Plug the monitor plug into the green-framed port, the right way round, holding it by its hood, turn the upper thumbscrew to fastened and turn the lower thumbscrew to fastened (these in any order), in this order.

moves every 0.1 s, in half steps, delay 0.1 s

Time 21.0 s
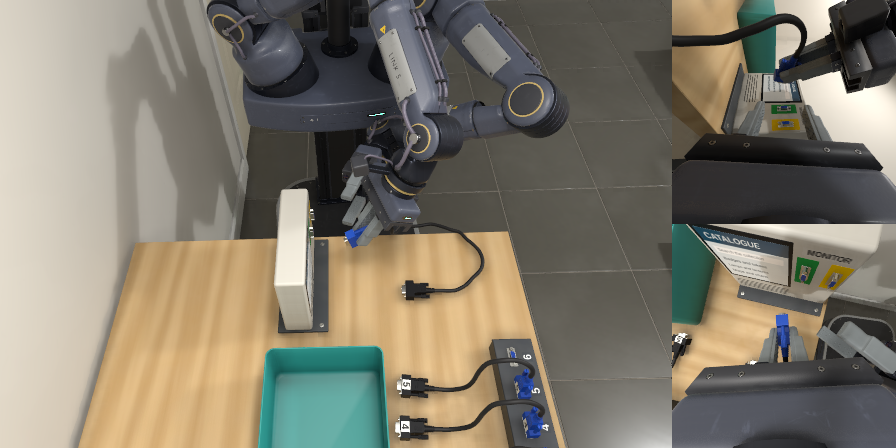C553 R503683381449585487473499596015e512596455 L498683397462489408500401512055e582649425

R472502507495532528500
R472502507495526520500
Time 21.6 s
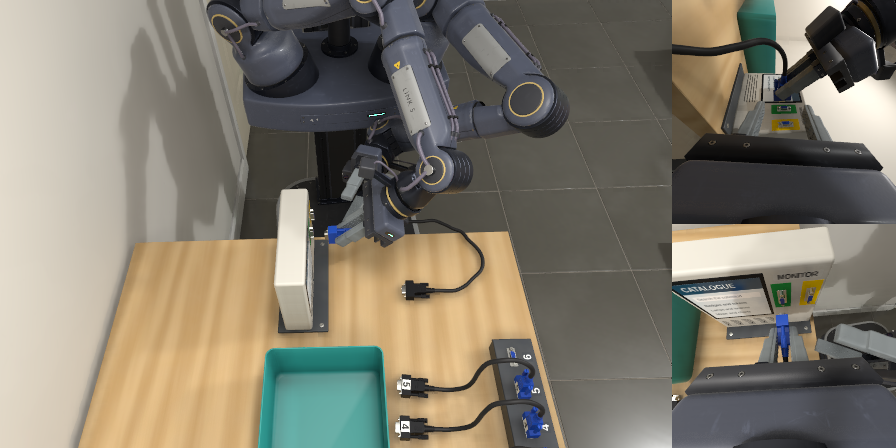C553 R494684383430571501501499600015e516608450 L498683397461489408499401512055e582649425

hold
hold
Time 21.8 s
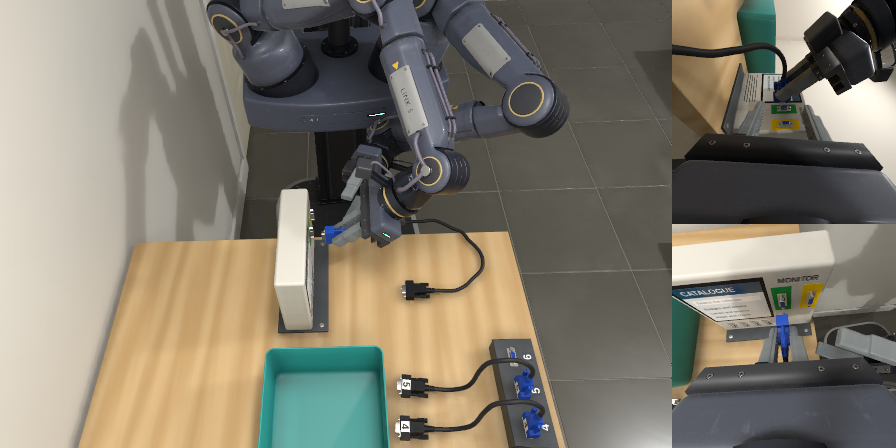C553 R493684383429571502501499600015e515608450 L498683397461489408500401512055e582649425

hold
R496496502498500502500
R494494504498498502500
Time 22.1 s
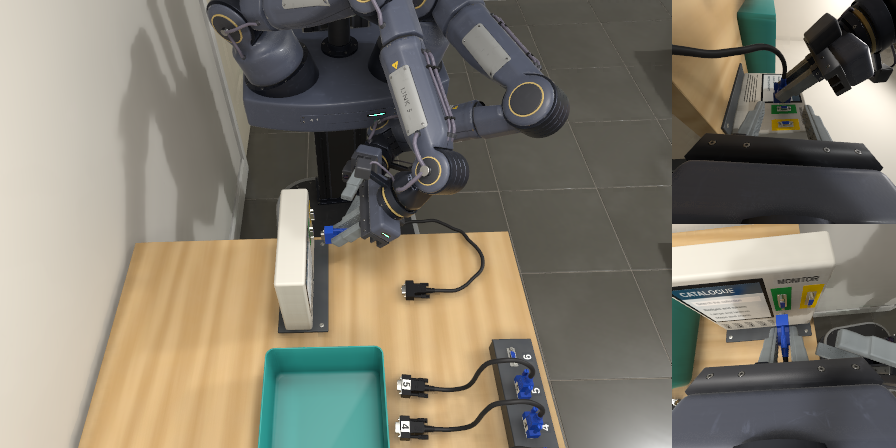C553 R493684383429571502501499600015e515608450 L498683397461489408500401512055e582649425

R492492504
R492490504498498500500
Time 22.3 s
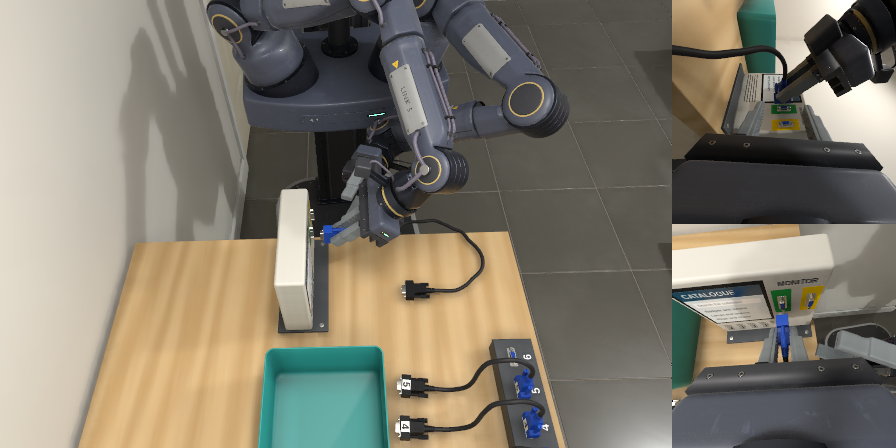C553 R492684383429570501500500600015e516607451 L498683397461489408500401512055e582649425

R488494504
R486498502
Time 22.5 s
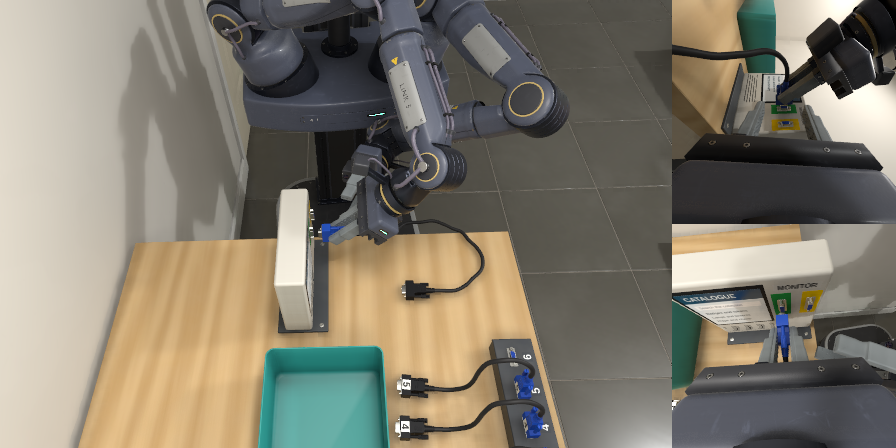C553 R491683384429570500500500600015e516606452 L498683397461489408500401512055e582649425

R486500502
R488498502
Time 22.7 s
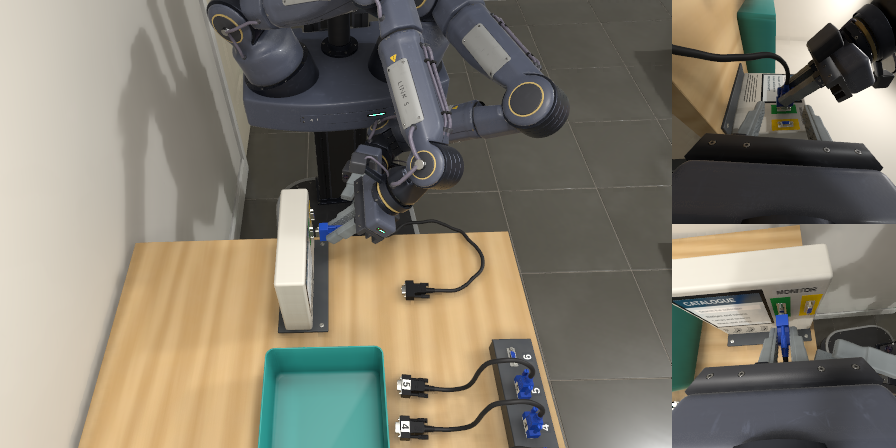C553 R490683384429570500500500600015e516606452 L498683397461489408500401512055e582649425

R490498502
R486498502
